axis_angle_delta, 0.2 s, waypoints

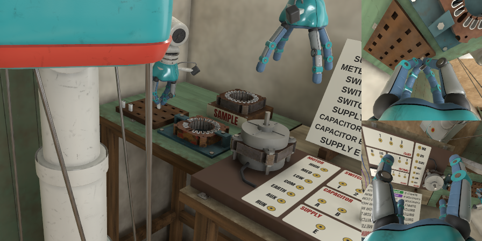R 419 -6 322, 0 0 -100, 0 100 0, 126, tips 0 -73 123, 72 0 123, 0 72 123, -72 0 123. L 278 459 85, -10 14 -99, 59 -79 -17, 10, tips 0 12 123, 7 0 123, 0 -11 123, -10 0 124. Base. Camera -24 -689 534, 28 87 -40, 96 -28 6

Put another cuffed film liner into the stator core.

right position: 0.0 0.0 0.0
left position: 4.4 -4.9 0.0; rotation: -0.22 -0.13 0.97 5.7; gripper: 0.0; thumb: 0.0 -0.4 -0.2; index: -0.4 0.0 -0.2; middle: 0.0 0.6 -0.3; ring: 0.7 0.0 -0.3
base: 0.0 0.0 0.0
